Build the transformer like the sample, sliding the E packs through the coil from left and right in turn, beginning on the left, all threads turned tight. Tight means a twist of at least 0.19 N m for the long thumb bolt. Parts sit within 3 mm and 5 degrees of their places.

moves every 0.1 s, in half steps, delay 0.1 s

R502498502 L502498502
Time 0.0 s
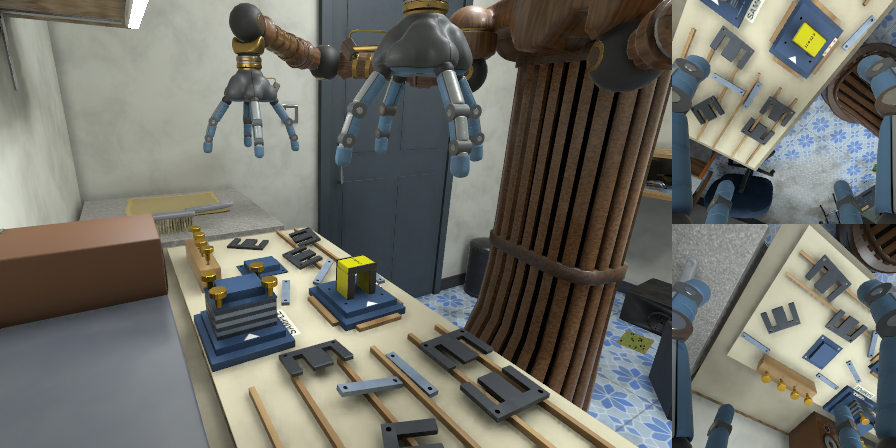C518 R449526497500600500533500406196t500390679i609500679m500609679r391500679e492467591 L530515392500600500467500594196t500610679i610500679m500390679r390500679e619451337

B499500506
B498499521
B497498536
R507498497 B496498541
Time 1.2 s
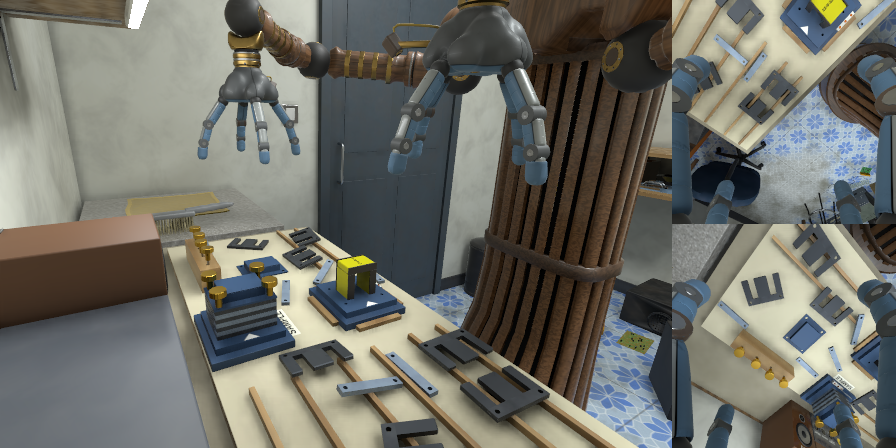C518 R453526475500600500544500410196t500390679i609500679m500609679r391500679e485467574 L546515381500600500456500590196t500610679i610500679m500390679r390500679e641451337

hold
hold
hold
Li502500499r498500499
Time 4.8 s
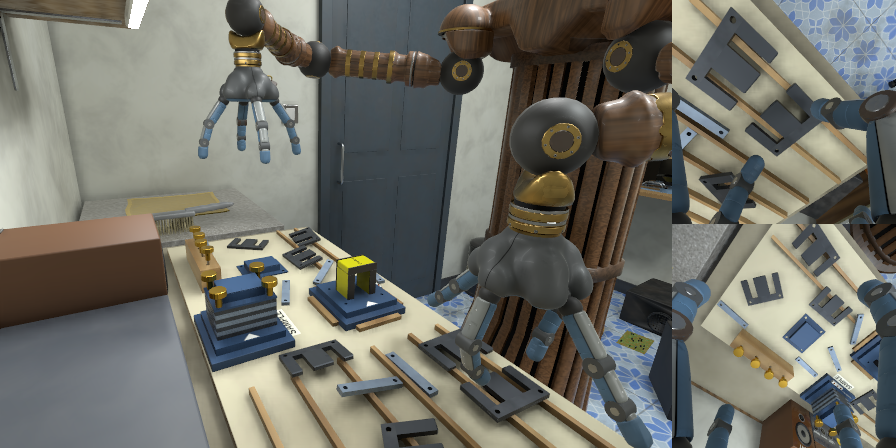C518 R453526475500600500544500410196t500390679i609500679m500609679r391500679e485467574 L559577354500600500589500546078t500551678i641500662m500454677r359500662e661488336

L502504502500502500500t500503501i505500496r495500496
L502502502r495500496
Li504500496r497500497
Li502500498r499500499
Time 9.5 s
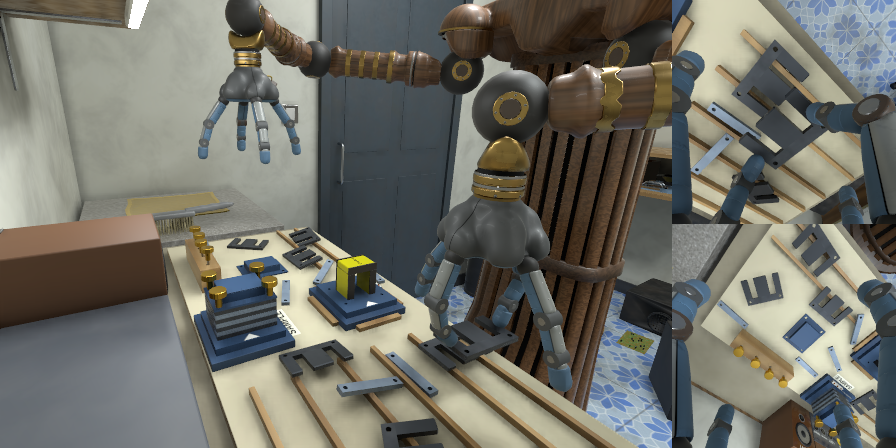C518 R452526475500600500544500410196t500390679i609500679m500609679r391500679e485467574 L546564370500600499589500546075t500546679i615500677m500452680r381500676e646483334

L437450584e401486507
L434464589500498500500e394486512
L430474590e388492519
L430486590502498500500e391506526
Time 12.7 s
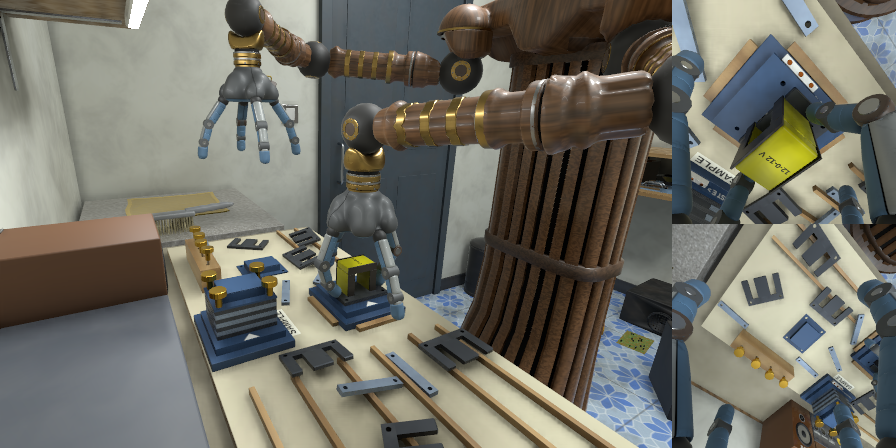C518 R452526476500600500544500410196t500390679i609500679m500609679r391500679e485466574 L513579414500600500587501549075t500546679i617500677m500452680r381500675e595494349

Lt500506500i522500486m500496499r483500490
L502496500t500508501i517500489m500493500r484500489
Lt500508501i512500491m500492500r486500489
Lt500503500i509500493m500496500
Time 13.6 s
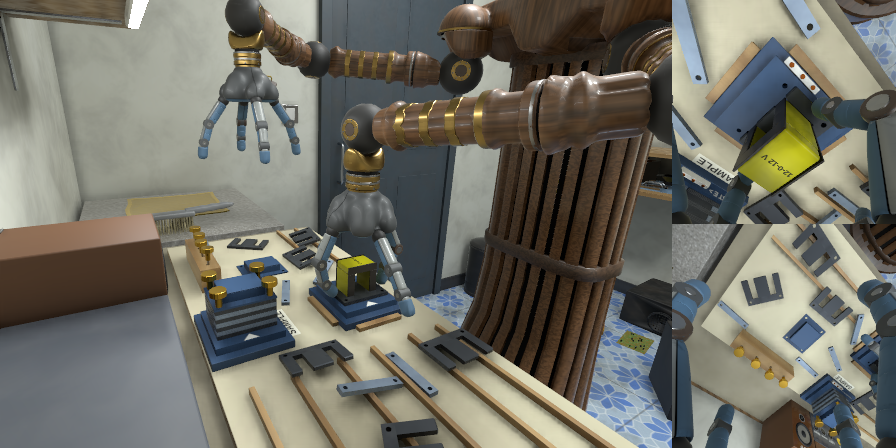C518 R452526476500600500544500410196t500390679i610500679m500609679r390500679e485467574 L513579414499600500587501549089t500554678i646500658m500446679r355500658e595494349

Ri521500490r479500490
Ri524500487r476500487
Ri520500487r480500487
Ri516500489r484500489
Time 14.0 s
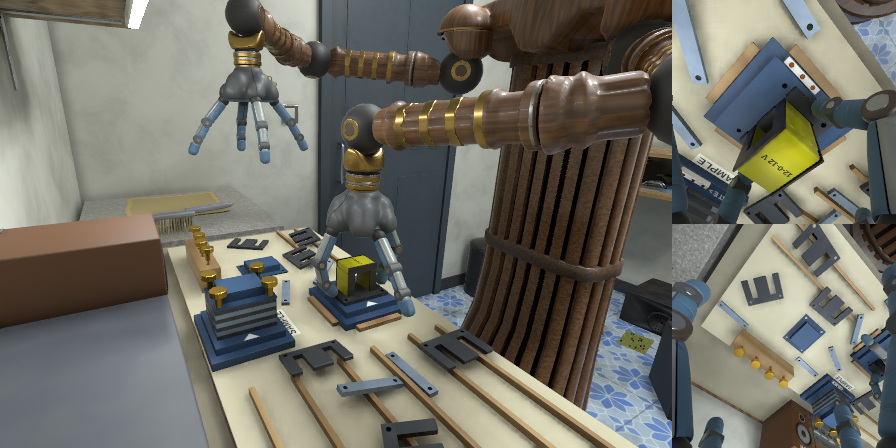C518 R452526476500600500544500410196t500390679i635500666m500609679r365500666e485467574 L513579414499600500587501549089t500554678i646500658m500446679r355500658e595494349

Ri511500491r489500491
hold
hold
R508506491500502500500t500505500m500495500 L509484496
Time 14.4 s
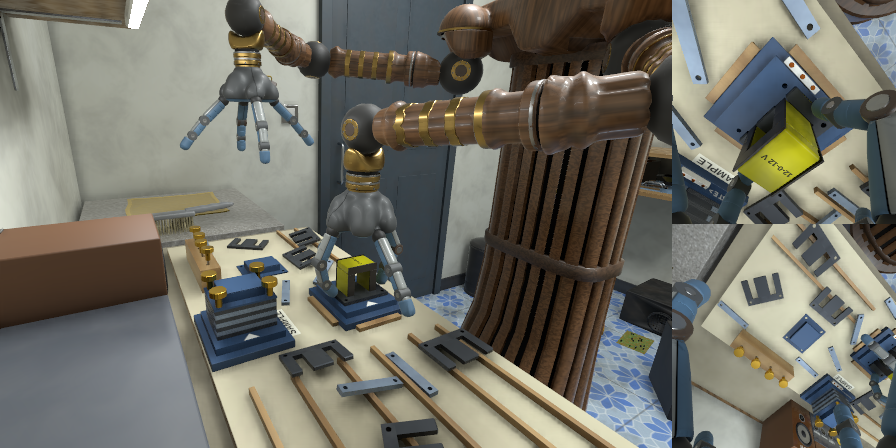C518 R452526476500600500544500410196t500390679i646500658m500609679r354500658e485467574 L513579414499600500587501549089t500554678i646500658m500446679r355500658e595494349

R515518476500504500500t500511500m500489500 L519468487
R522536457500508498500t500512500m500489500 L544460464
R529548443501512496500t500509500m500489500 L569458438e575472461
R534556431501512496500t500506500m500489500 L586458423e598466456
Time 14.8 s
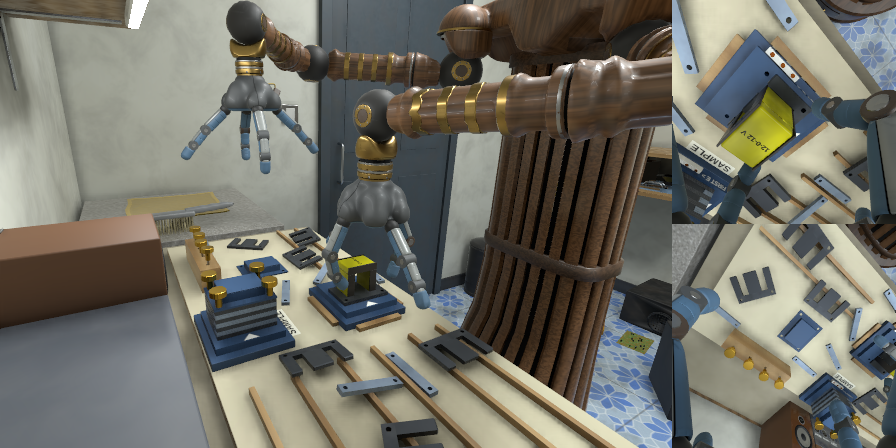C518 R457533467502600500538500408174t500403679i646500657m500596679r354500657e483471567 L522571406499600499587501549089t500554678i646500658m500446679r355500658e606489343

R536558430500512498500t500505500m500489500 L593460420500500498500e608472460
R536558431500514498500t500505500m500489500 L593470418e617480465
R533556435498514498500t500507500m500489500 L593482420e615484475
R530554439498512498500t500508500m500489500 L590490422e613486483
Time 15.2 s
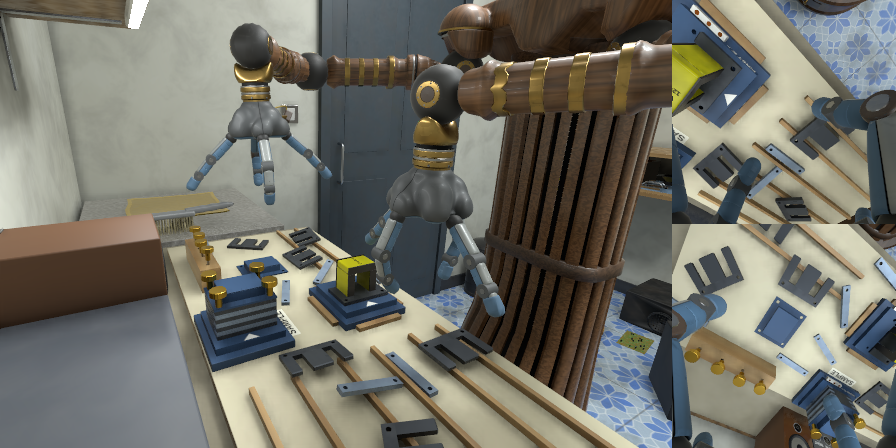C518 R464547451505600501529500404153t500411679i646500657m500583679r354500657e483478553 L542565388499600500587501549089t500554678i646500658m500446679r355500658e633484336

R529552443501512496500t500508500m500489500 L583498430e606492490
R529550444500510498500t500508500m500489500 L558508452e570502497
R527550446498510498500t500508500m500489500 L531516475e531504500
R524546452498510498500t500508500m500488500 L512512492
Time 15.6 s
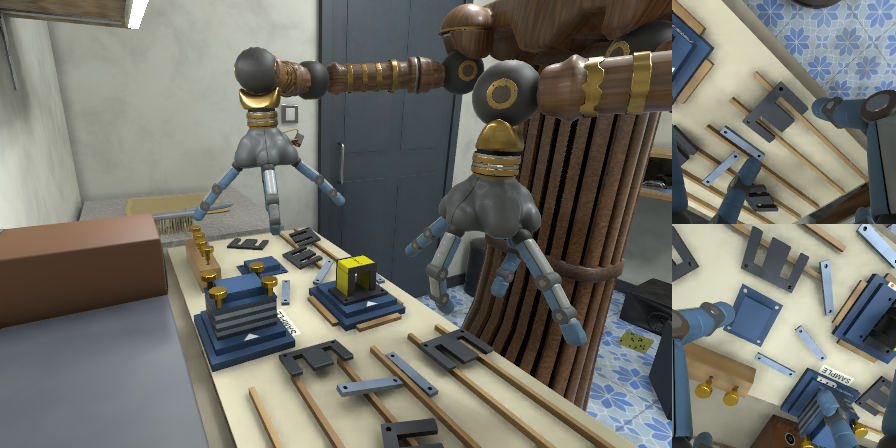C518 R471558438507600501520500402129t500421679i646500657m500569679r354500657e484485541 L556567377499600500587501549088t500554678i646500658m500446679r354500658e651483334

R521546455500510498500t500508500m500488500
R522542459500508498500t500508500m500488500
R521538463498506500500t500511500m500494500e510520457
R515538474498506500500t500512500m500495500
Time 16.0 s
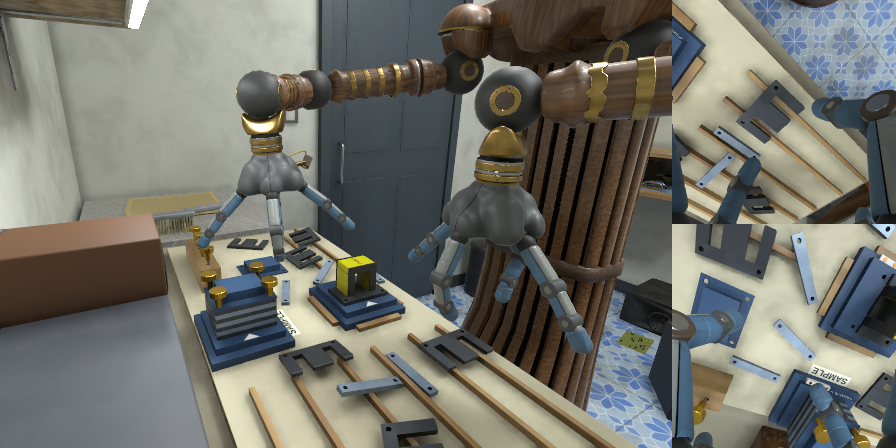C518 R475568428509600501514500401105t500432679i646500657m500556679r354500657e486490531 L556567376500600500587500549088t500554678i646500658m500446679r354500658e651483334

R511536484t500512500
R508534489500502500500t500503499i500500501m500494499r500500501
R506530491500502500500t500511497i496500504m500481495r504500504
R503522496t500504500i500500501m500501500r500500501
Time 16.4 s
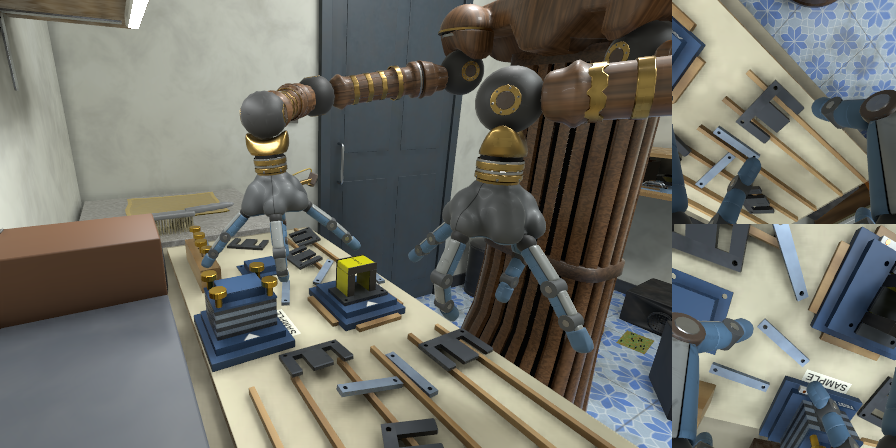C518 R477576425510599502512500401086t500443678i645500658m500548678r355500658e488495526 L556567376500600500587500549088t500554678i646500658m500446679r354500658e651483334

R502514500t500510499i497500502m500492498r503500502
R504510503t500499501i501500499m500510502r499500499
R504510503i503500498r497500498
R502508502t500496501i505500496r495500496
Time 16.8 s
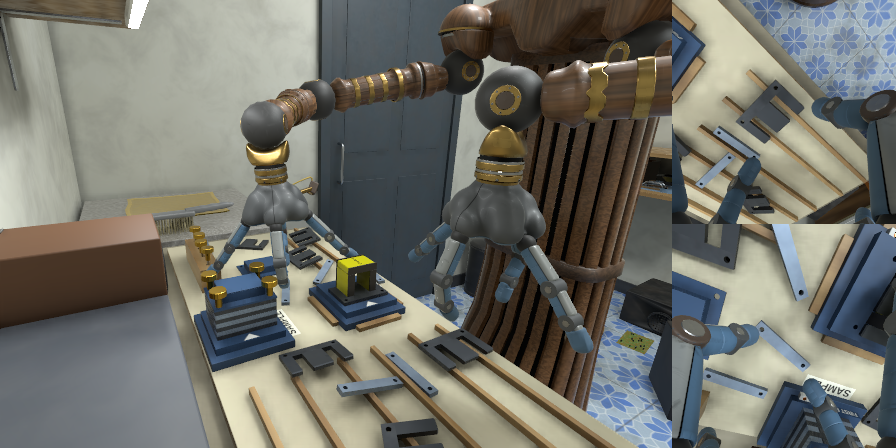C518 R477580425510600501511500401085t500447678i644500659m500552679r356500659e489497526 L556567376500600500587500549088t500554678i646500658m500446679r354500658e651483334

R500506502
hold
R502500502
hold
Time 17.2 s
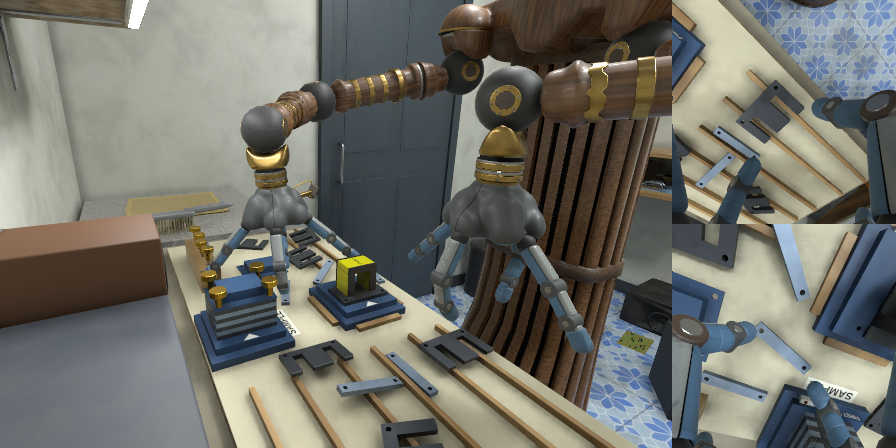C518 R477581424510600501511500401088t500446679i646500657m500554679r354500657e489498526 L556567376500600500587500549088t500554678i646500658m500446679r354500658e651483334

hold
hold
hold
R501496504 L501498504
R503496505 L501498506
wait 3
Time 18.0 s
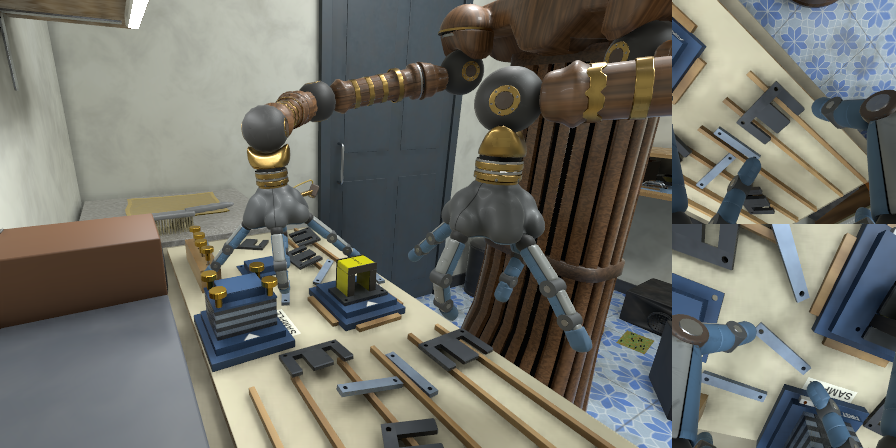C518 R477580425510600501511500401088t500446679i646500657m500554679r354500657e489498526 L556567377500600500587500549088t500554678i646500658m500446679r354500658e650483334

R502512500e504502489
R500524500
R500526500
R502524502
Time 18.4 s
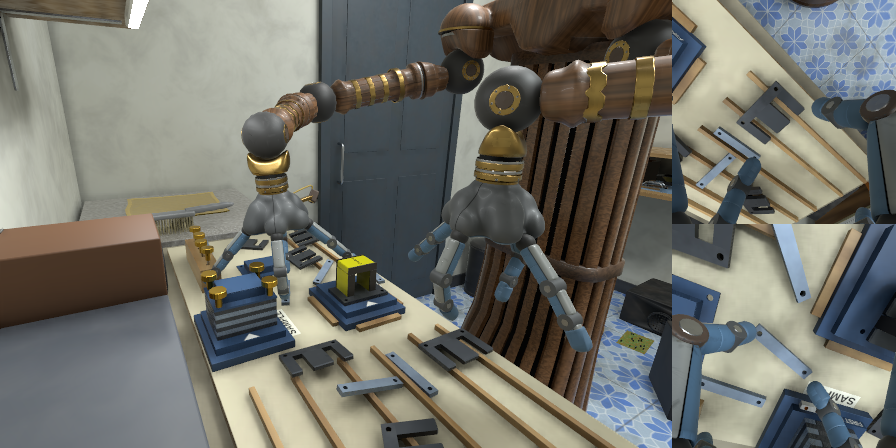C518 R477585424510599501511500401088t500446679i646500657m500554679r354500657e489499525 L556567377500600500587500549088t500554678i646500658m500446679r354500658e651483334

hold
R501502504
hold
Rt500503500m500497500
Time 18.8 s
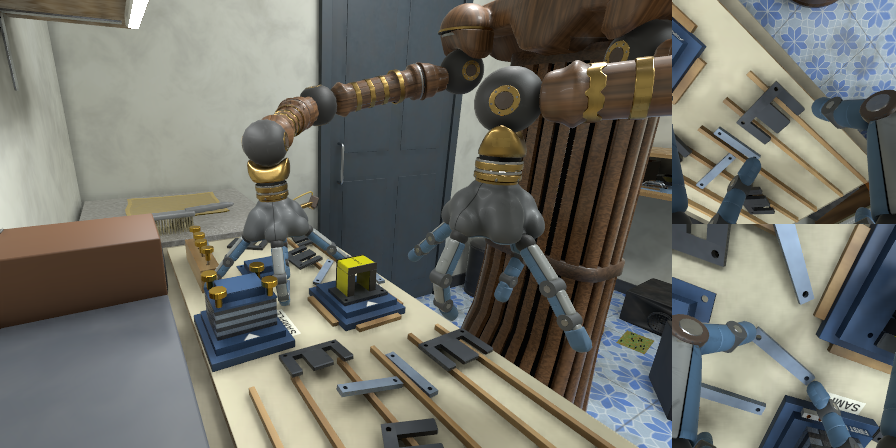C518 R477586424510600501511500401088t500446679i646500657m500554679r354500657e490500525 L556567377500600500587500549088t500554678i646500658m500446679r354500658e651483334

Rt500508500m500492500
Rt500512500m500488500
Rt500508500m500492500
Rt500504499i498500502m500492498r502500502
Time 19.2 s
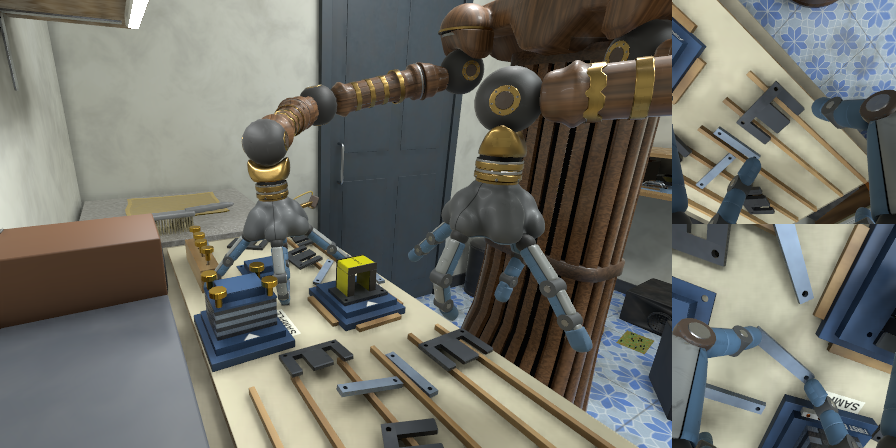C518 R477586424510600501511500401075t500454680i646500657m500549680r354500657e490500525 L556567377500600500587500549088t500554678i646500658m500446679r354500658e651483334

Rt500508496i494500505m500485495r506500505
Rt500512495i493500506m500480493r507500506
Ri492500506r508500506
Ri492500506r508500506
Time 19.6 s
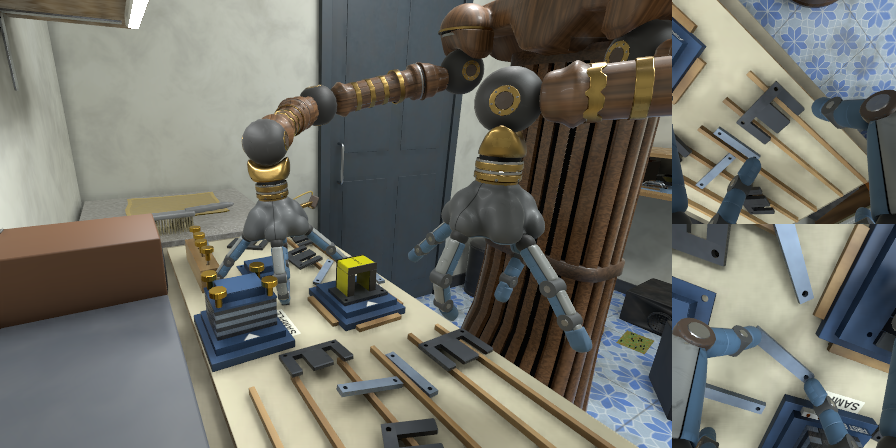C518 R477586424510600501511500401075t500453679i639500663m500548679r361500663e490500526 L556567377500600500587500549088t500554678i646500658m500446679r354500658e650483334

Ri492500506r508500506
Ri492500505r508500505
Ri492500505r508500505
Ri492500505r508500505
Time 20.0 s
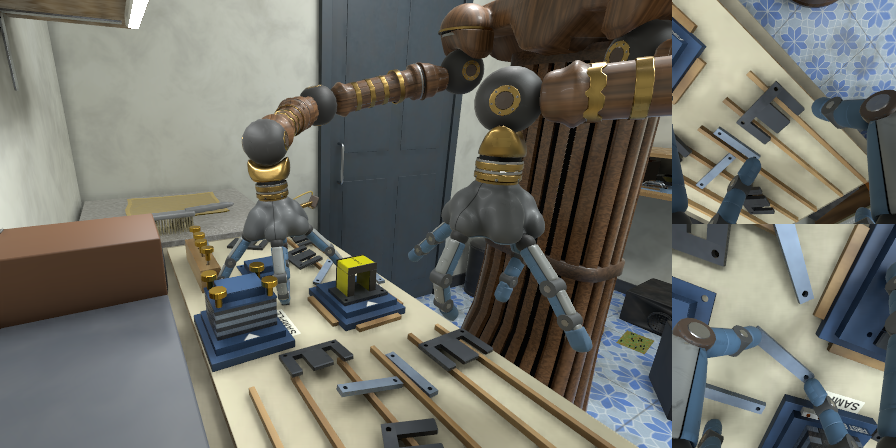C518 R477586424510600501511500401075t500454679i629500670m500548679r371500670e490500526 L556567377500600500587500549088t500554678i646500658m500446679r354500658e650483334

R502498502i492500505r508500505
R502496502i492500504r508500504
R502492502
R502488502
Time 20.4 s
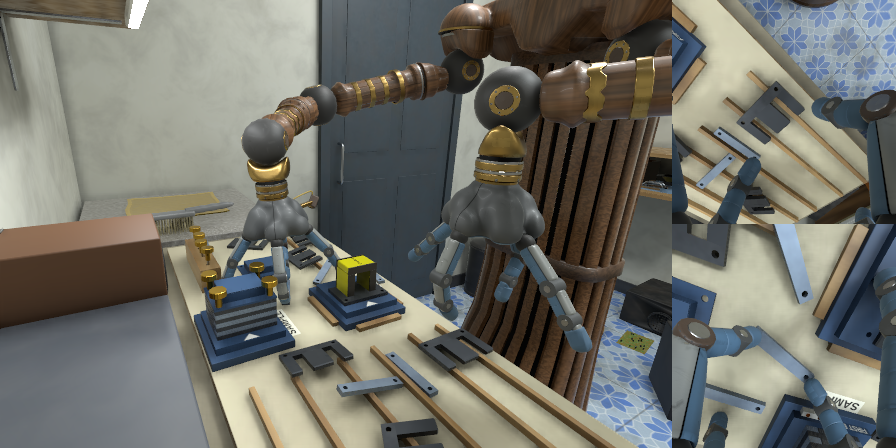C518 R477585424510599501511500401075t500453679i621500675m500548679r380500675e490500525 L556567377500600500587500549088t500554678i646500658m500446679r354500658e650483334

R501482504i495500502r504500502
R501474504
R502462502
R504434503500498500500e493464493
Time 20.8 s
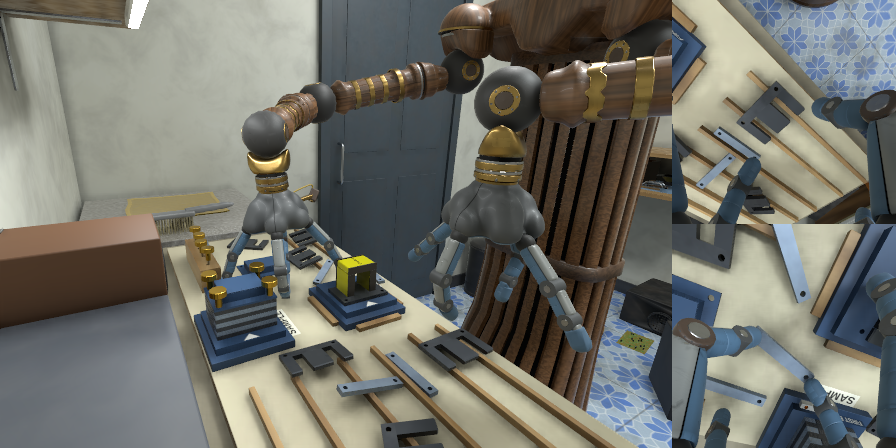C518 R477580424510600501511500401075t500453679i617500676m500548679r384500677e489498526 L556567377500600500587500549088t500554678i646500658m500446679r354500658e651483334

R511412504500490500500e491448496
R537410511498468502500
R566424519497444504500
R585454524497424504500e494474509
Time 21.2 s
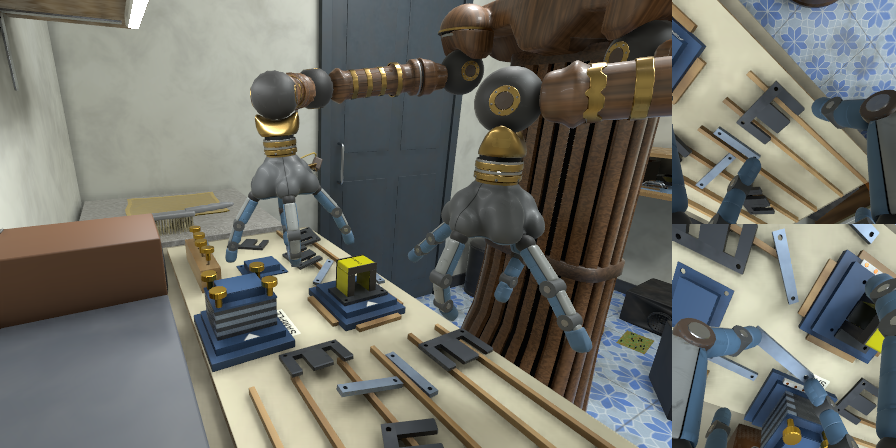C518 R487561427507600502541499409075t500453679i616500677m500548679r384500677e486487530 L556567377500600500587500549088t500554678i646500658m500446679r354500658e651483334

R593480524500412502500e498484502
R586496519500408502500e501498496
R573500512502408500500e503496484
R555500502502408500500e505490474
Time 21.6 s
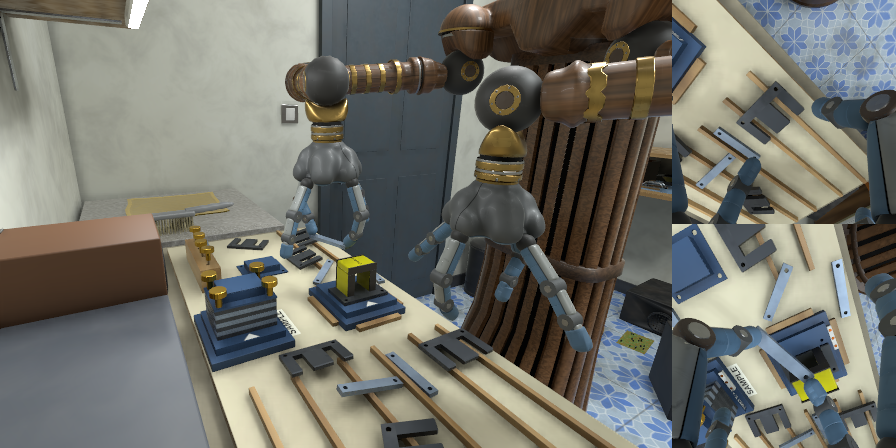C518 R503560430503600505586500450075t500453679i616500677m500548679r384500677e486484530 L556567377500600500587500549088t500554678i646500658m500446679r354500658e651483334

R538498493502408500500e506490471
R521498484504408499500e510492461
R510502478506410499500e513496456
R503520476504420499500e512500460
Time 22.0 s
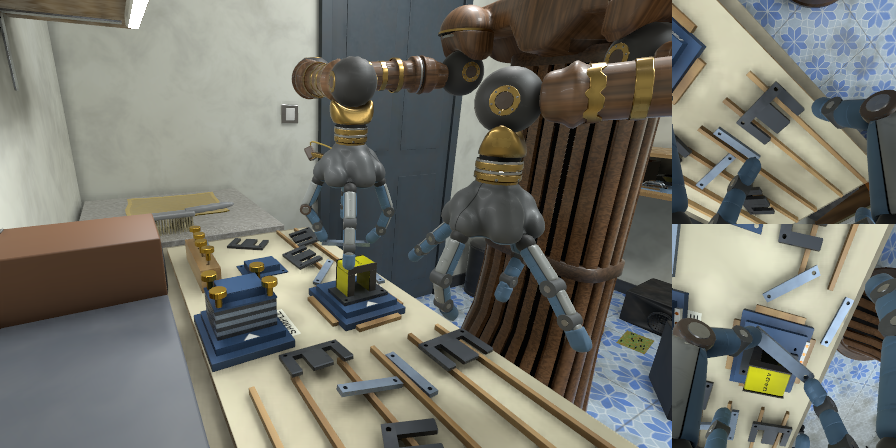C518 R508560426498600508598501518075t500453679i616500677m500548679r384500677e488482523 L556567377500600500587500549088t500554678i646500658m500446679r354500658e650483334

R503542482504434499500
R502554490502462500500
R500558498500488502500
R501550504
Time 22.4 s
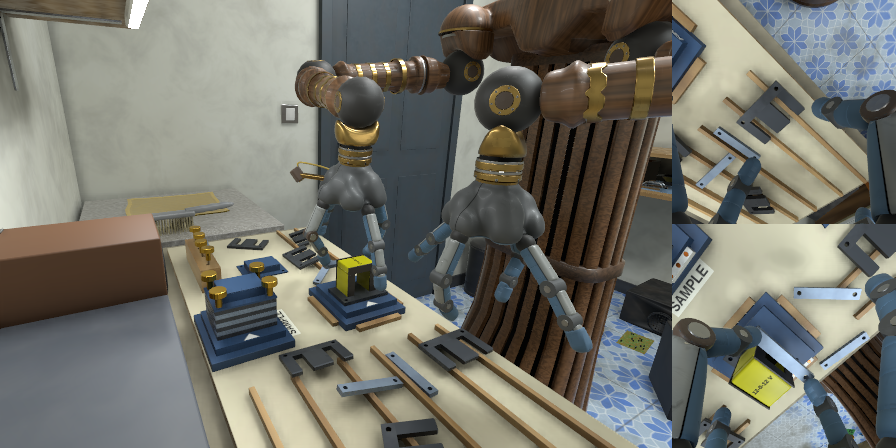C518 R508572423496599510588499548075t500453679i616500677m500548679r384500677e490487518 L556567377500600500587500549088t500554678i646500658m500446679r354500658e650483334

R501534504498500500500
R501518504e502508498
hold
hold
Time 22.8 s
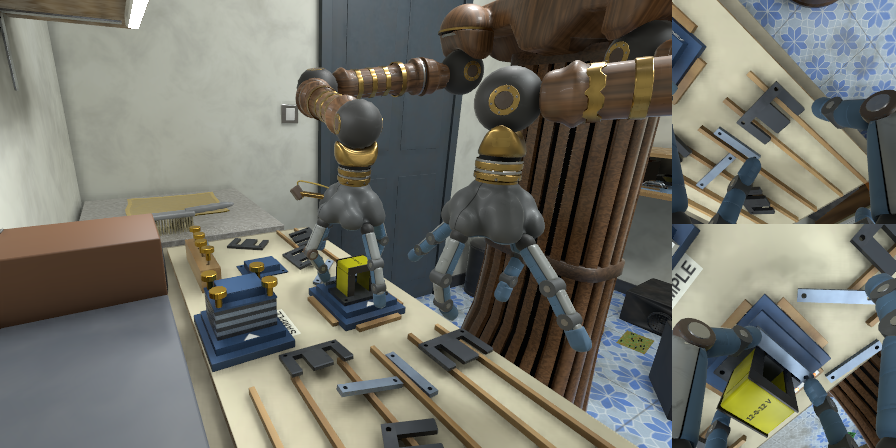C518 R508577424496599509588499548075t500453679i616500677m500548679r384500677e490489518 L556567377500600500587500549088t500554678i646500658m500446679r354500658e650483334

hold
R504502501498500502500
R507506497
R509508498
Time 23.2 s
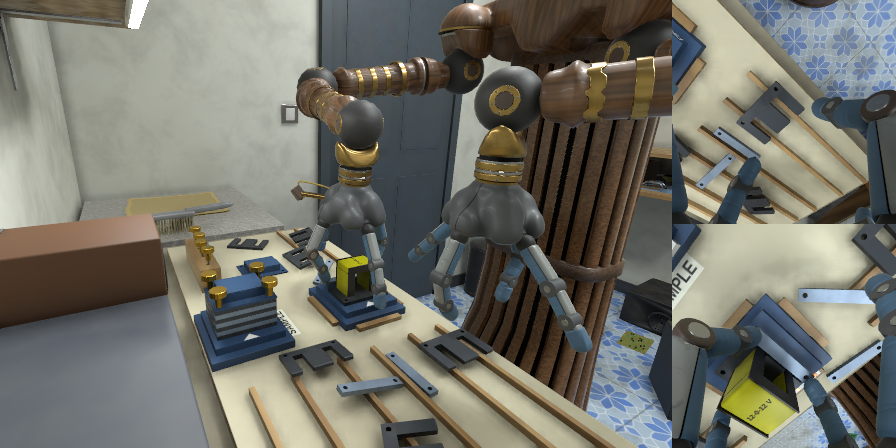C518 R509578423495600508588500548075t500453679i616500677m500548679r384500677e490490518 L556567377500600500587500549088t500554678i646500658m500446679r354500658e650483334

R507508497500500502500m500481493
Rt500508497i507500497m500487495r492500496
R502500502t500499499i520500489m500497498r480500488
Rt500494500m499505500r479500487
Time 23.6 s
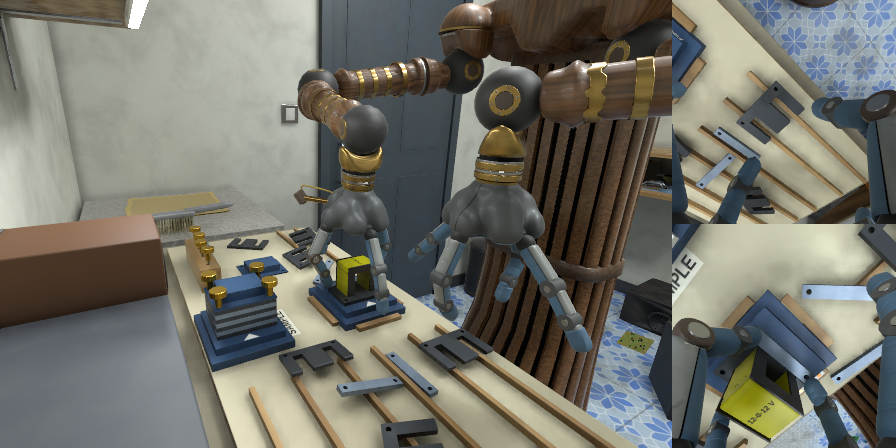C518 R509579422494599508588501548075t500453679i624500673m500547679r376500673e490490517 L556567377500600500587500549088t500554678i646500658m500446679r354500658e650483334

Rt500493500i518500488m499507500r484500489
R502498502i513500490r487500490
Ri509500492m500503500r491500493
Rr493500495
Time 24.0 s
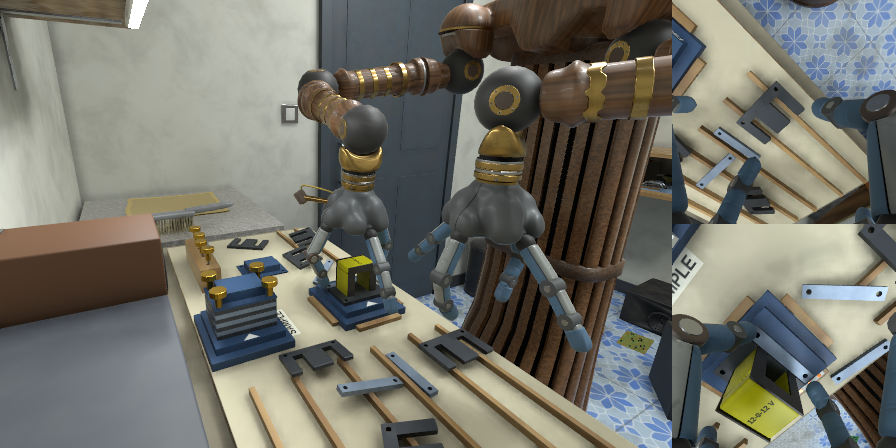C518 R509579422494599508588501548088t500446679i644500660m500554679r357500660e490490517 L556567377500600500587500549088t500554678i646500658m500446679r354500658e650483334

Ri503500497
hold
hold
R501482506t500501500i505500496
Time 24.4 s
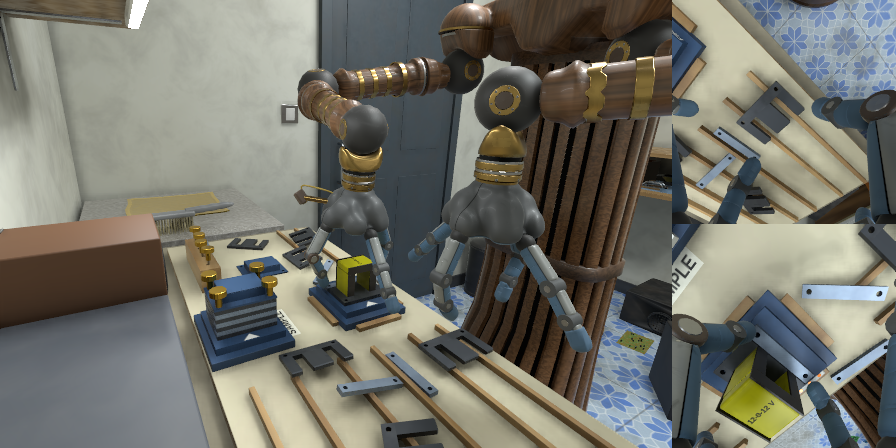C518 R509579422494599508588501548089t500446679i643500660m500554679r355500659e490491517 L556567377500600500587500549088t500554678i646500658m500446679r354500658e650483334

R503466517
R504460552498500498500i502500498
R505460591496500497500e473480586
R505462613494500497500e473480609
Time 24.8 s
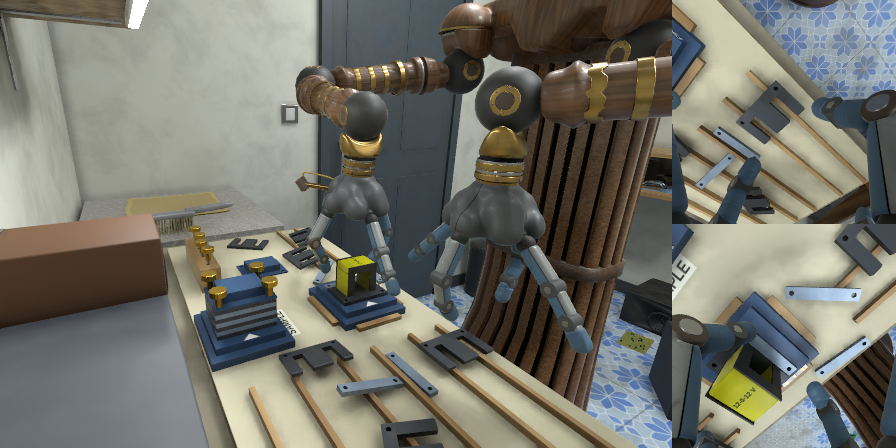C518 R510572433495600507588501548088t500447679i646500658m500554679r355500659e487487528 L556567376500600500587500549088t500554678i646500658m500446679r354500658e650483334

R507466624e479488618 L499498504
R506472625497500495500e487488622 L493506503
R506480625 L487518502
R506488625499500496500 L477532502500498500500
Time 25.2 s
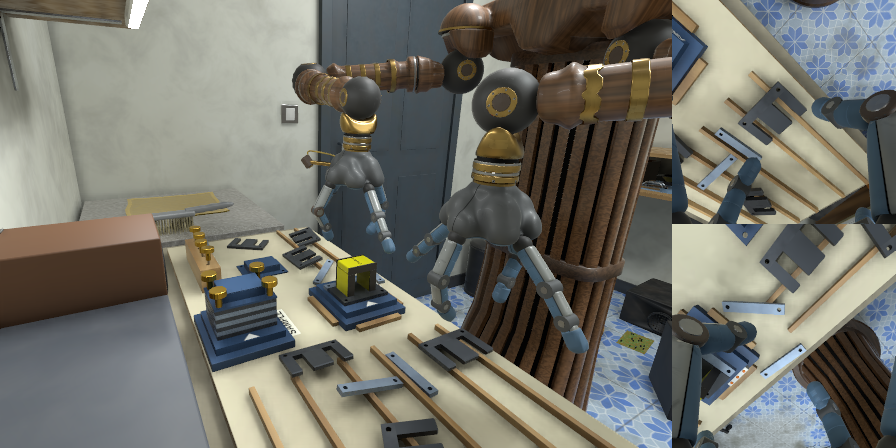C518 R511566459497600503588502548088t500447679i646500658m500554679r355500659e483484556 L554569377500600500587500549088t500554678i646500658m500446679r354500658e649485335

R508492626497500495500 L471542503
R509496624497500493500e522498630 L478538506
R507500611e524492617 L491524504
R505508578500500498500 L500510502
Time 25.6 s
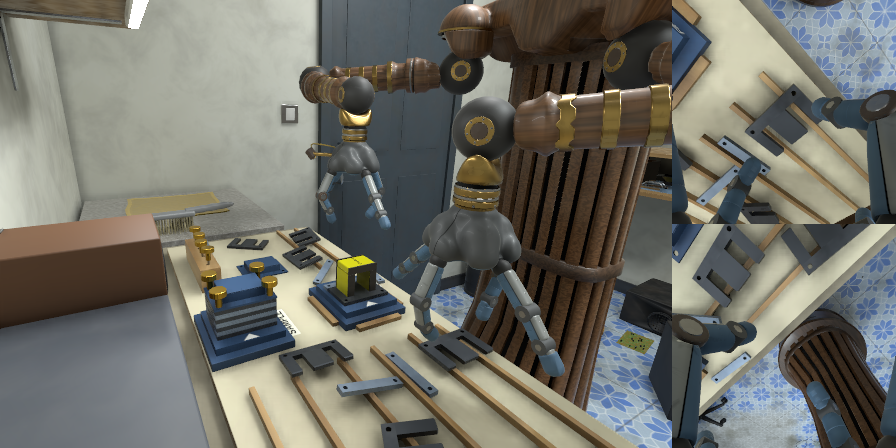C518 R512565485499600500587501548088t500447679i646500658m500554679r355500659e487483585 L549577377500600500587500549088t500554678i646500658m500446679r354500658e644490335

R504516542500500498500
R501512515 L502500500
R499506504
hold
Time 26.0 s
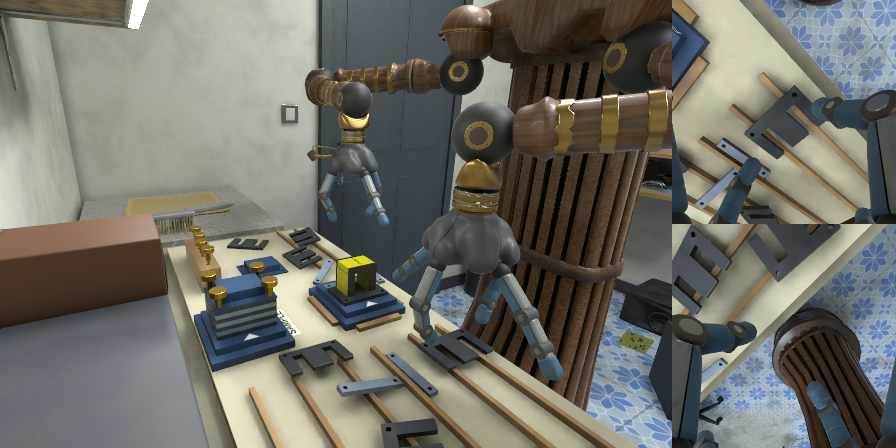C518 R512567490500600500587500548088t500447679i646500658m500554679r355500659e489484591 L550578377500600500587500549088t500554678i646500658m500446679r354500658e644491335

hold
L502510502
L502522500
L500526500e491510502
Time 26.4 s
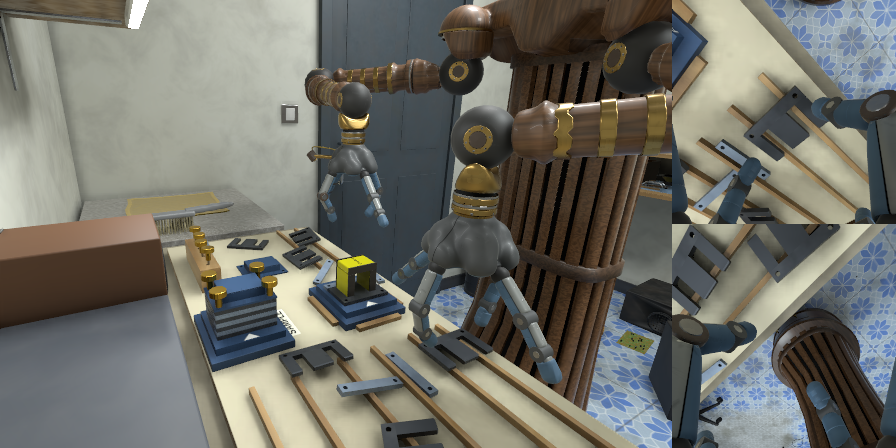C518 R513567490500600500587500548088t500447679i646500658m500554679r355500659e489484591 L550580377500600500587500549088t500554678i646500658m500446679r354500658e644492335

L500522502
L502512502
hold
hold
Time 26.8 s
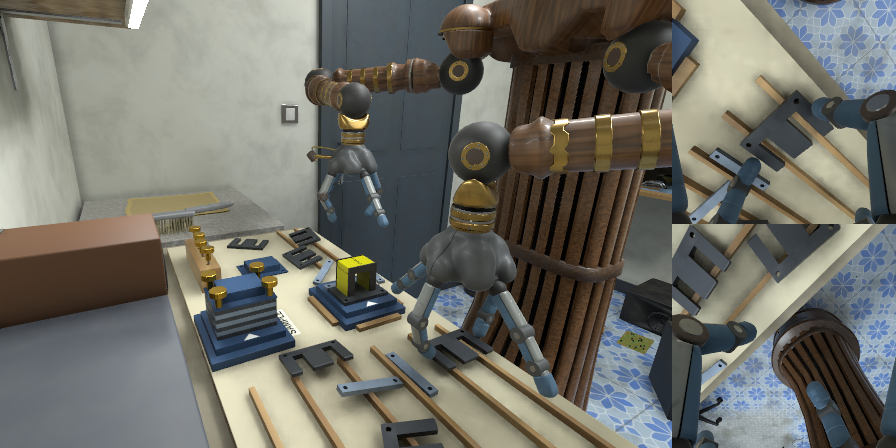C518 R513567490500600500587500548088t500447679i646500658m500554679r355500659e489484591 L550584377500600500587500549088t500554678i646500658m500446679r354500658e644493336

Lt500498500m500503500
R502498502 Lt500492500m500508500
Lt500489500m500512500
Lt500489500m500511500
Lt500492497i498500502m500515495r502500502
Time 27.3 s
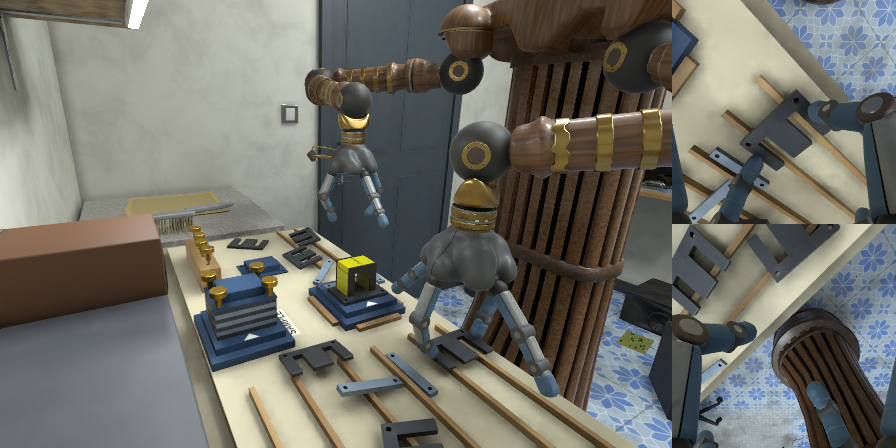C518 R513567490500600500587500548088t500447679i646500658m500554679r355500659e489484591 L549583377500600500587500549075t500547679i646500658m500452679r354500658e644493336

Lt500481492i495500505m500530487r506500505
Lt500472486i492500506m500542478r508500506
Lt500472487i492500507r508500506
Li492500506r508500506
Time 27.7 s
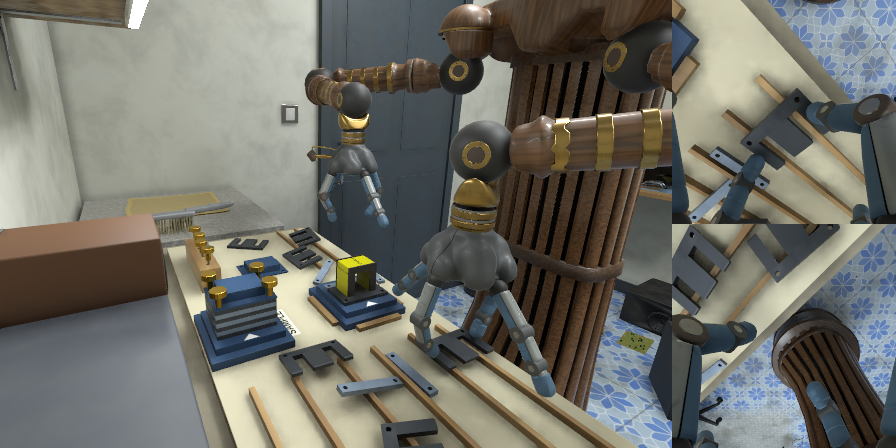C518 R513567490500600500587500548088t500447679i646500658m500554679r355500659e489484591 L549583377500600500587501549075t500547679i639500663m500452679r361500663e644493336

Li492500506r508500505
Li492500506r508500505
Li492500505r508500505
L502498502r507500504
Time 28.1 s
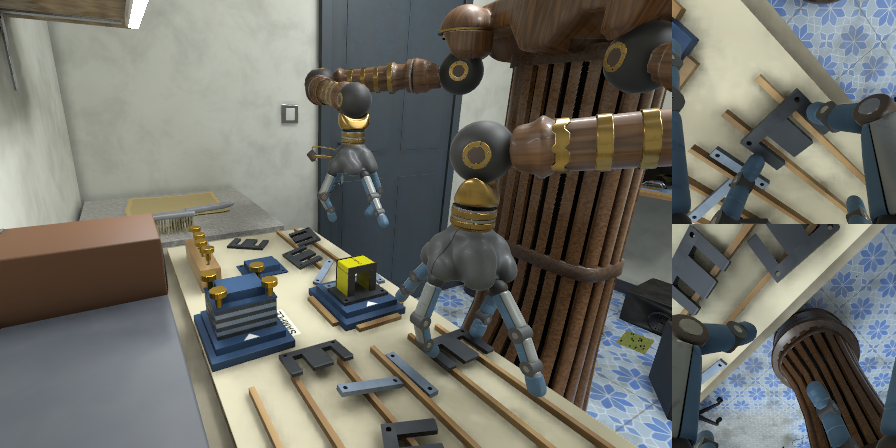C518 R513567490500600500587500548088t500447679i646500658m500554679r355500659e489484591 L549583377499600500587501549075t500547679i631500670m500452679r370500669e644493336

L502496502i498500501r507500504
L502494502i496500502r507500504
L500492502
L500486502i496500502r506500503
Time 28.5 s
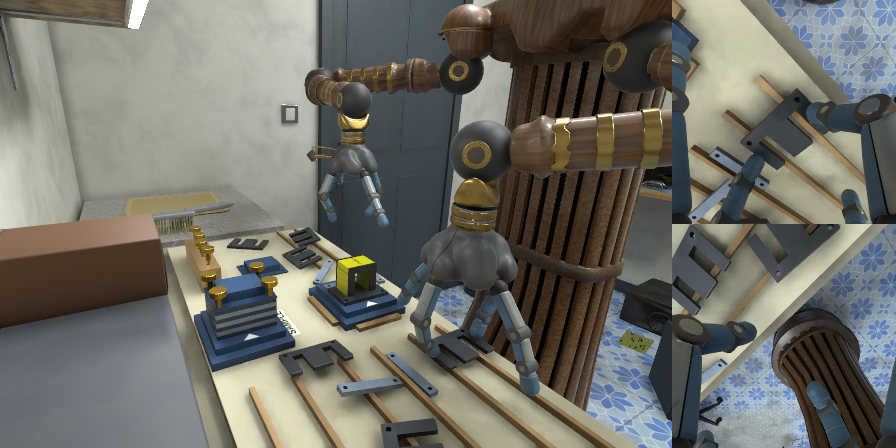C518 R513567490500600500587500548088t500447679i646500658m500554679r355500659e489484591 L550583377500600500587500549075t500547679i625500673m500452679r379500674e644493336

L502480502i496500502r505500503
L500472508
L498462520i497500501
L492452553
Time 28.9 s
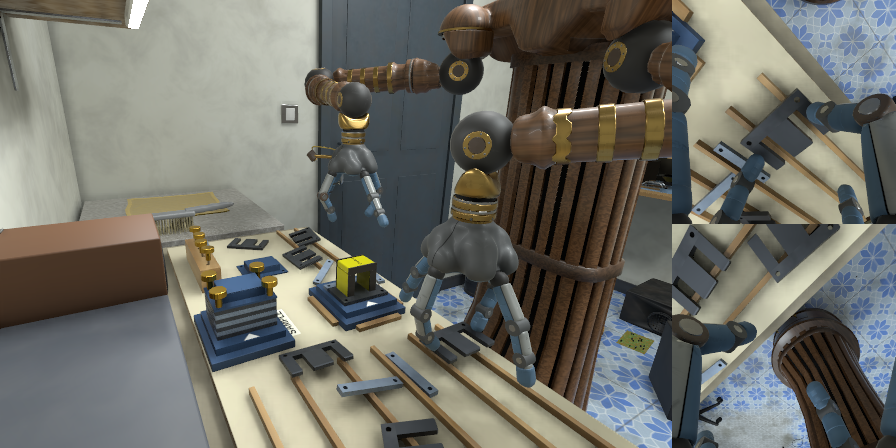C518 R513567490500600500587500548088t500447679i646500658m500554679r355500659e489484591 L549579378500600500587500549075t500547679i620500675m500452679r384500677e643490335

L484444584i497500501e438478502
L480438604i497500501e419476507
L475436607e408480513
L461444607e392484522
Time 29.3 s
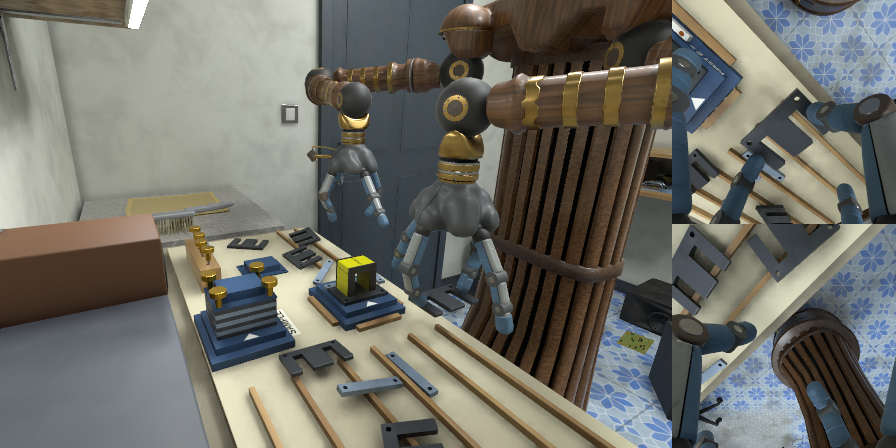C518 R513567490500600500587500548088t500447679i646500658m500554679r355500659e489484591 L545566396499600499587501550075t500547679i617500676m500452679r384500677e627486337

L442454601e380484530
L422468589e374494543
L406480576e378500550
L394490565502502500500e385502555
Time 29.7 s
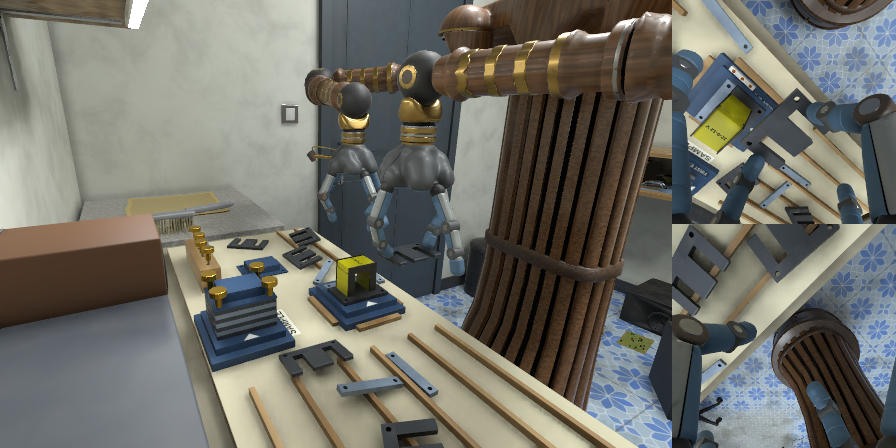C518 R512567490500600500587500548088t500447679i646500658m500554679r355500659e489484591 L530558417500600499587500550075t500547679i616500677m500452679r384500677e601483345

L393500557e395504559
L405520547e411516558
L424544536e433530550
L458562518e466536530
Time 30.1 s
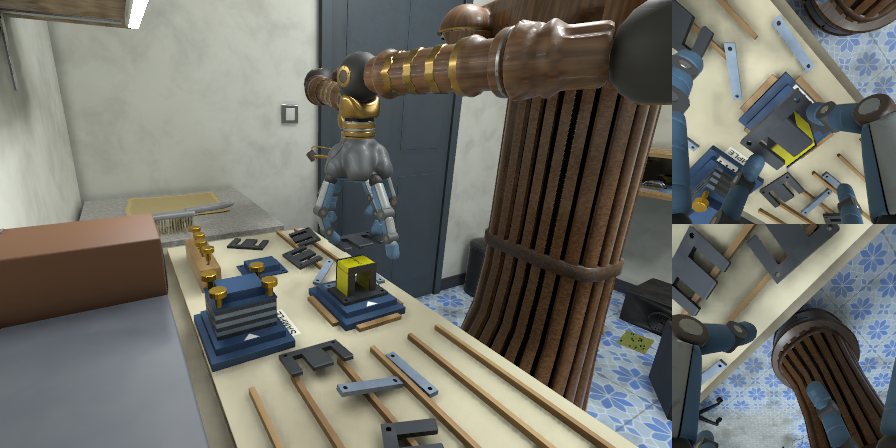C518 R512567490500600500587500548088t500447679i646500658m500554679r355500659e489484591 L508561429501600500587499549075t500547679i616500677m500452679r384500677e581486357

L489570504e491540513
L503558496e504534503
L505540497
L505520497
